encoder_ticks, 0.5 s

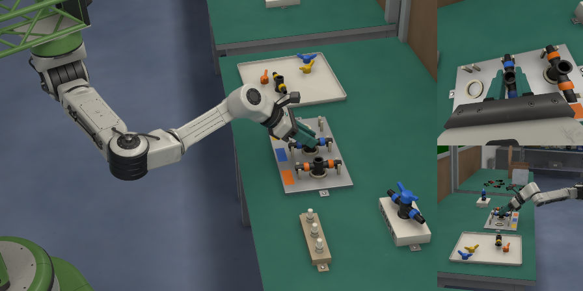R joints 98 82 -95 108 41 -54 -123, 799 -486 856, 64 -41 -65, -54 -84 0, 25. Torso joints 237. Base. Camera -158 -1506 1886, 43 68 -60, 80 -59 -8
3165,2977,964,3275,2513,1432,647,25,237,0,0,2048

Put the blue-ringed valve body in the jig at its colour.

3165,2976,964,3274,2512,1433,647,37,236,0,0,2048
